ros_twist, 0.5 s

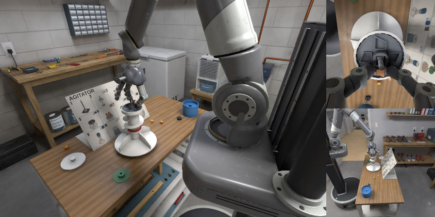R 479 -190 246, 6 -2 -100, 94 -32 6, 21, tips 0 -24 175, 30 100 174, 0 21 178, -30 100 174. Base. Camera 104 422 605, 31 -81 -49, -94 -35 -1

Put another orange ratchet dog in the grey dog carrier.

twist: {linear: {x: 0.000, y: -0.013, z: 0.057}, angular: {x: 0.03, y: 0.00, z: -0.06}}
gripper: {position: 0.029}
thumb: {thumb_x: 0.000, thumb_y: -0.003, thumb_z: 0.000}
index: {index_x: 0.000, index_y: 0.032, index_z: -0.025}
middle: {middle_x: 0.000, middle_y: 0.003, middle_z: 0.000}
ring: {ring_x: 0.000, ring_y: 0.030, ring_z: -0.021}
cmd_vel: {linear: {x: 0.000, y: 0.000}, angular: {z: 0.000}}
